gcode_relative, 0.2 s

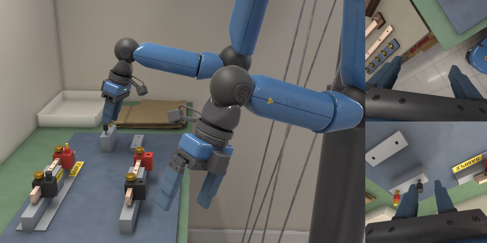R 514 -324 138, 27 -8 -96, 53 85 8, 34. L 411 275 189, 37 7 -93, -82 -45 -36, 94. Base. Camera 562 908 597, -21 -91 -36, -98 22 0

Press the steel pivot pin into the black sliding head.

T1 G91 G1 X5.3 Y-16.1 Z-0.1 A-3.3 B-0.3 C9.6 S34.1
